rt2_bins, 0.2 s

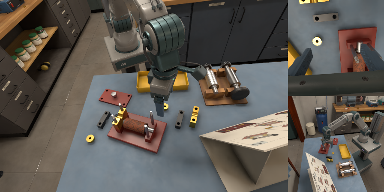R 669 -3 146, 1 -1 -100, 76 -65 1, 91. Camera 947 -119 548, -62 11 -77, 32 94 -12

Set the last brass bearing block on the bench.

0 118 92 136 128 128 128 45
